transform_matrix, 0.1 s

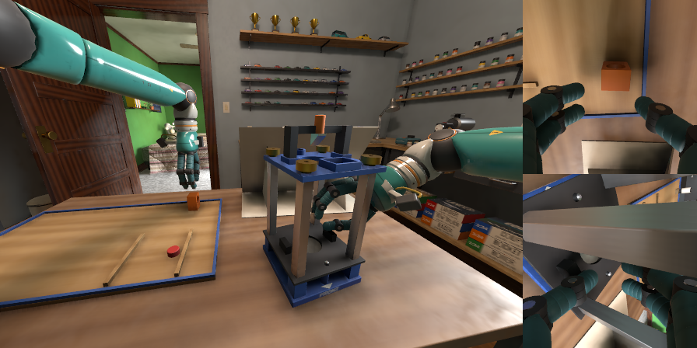R 528 13 98, -23 78 -58, -17 56 81, 22, tips 0 -20 146, 12 19 146, -12 19 146. L 602 397 108, -1 -1 -100, 92 40 -1, 47, tips 0 33 145, 12 -32 146, -12 -32 146. Base. Head 19 17. Camera 196 31 284, 90 32 -30, 33 -94 0
right matrix: -0.958 -0.168 -0.231 0.528 -0.286 0.558 0.779 0.013 -0.002 0.813 -0.583 0.098; gripper: 0.022; thumb: 0.000 -0.020 0.146; index: 0.012 0.019 0.146; middle: -0.012 0.019 0.146
left matrix: -0.397 0.918 -0.006 0.602 0.918 0.397 -0.008 0.397 -0.004 -0.009 -1.000 0.108; gripper: 0.047; thumb: 0.000 0.033 0.145; index: 0.012 -0.032 0.146; middle: -0.012 -0.032 0.146
base: 0.000 0.000 0.000
head: 0.339 0.301

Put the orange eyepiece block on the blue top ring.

right matrix: -0.958 -0.168 -0.232 0.528 -0.286 0.557 0.780 0.013 -0.002 0.814 -0.581 0.097; gripper: 0.024; thumb: 0.000 -0.022 0.146
left matrix: -0.419 0.908 0.002 0.605 0.908 0.419 -0.002 0.407 -0.003 0.000 -1.000 0.104; gripper: 0.048
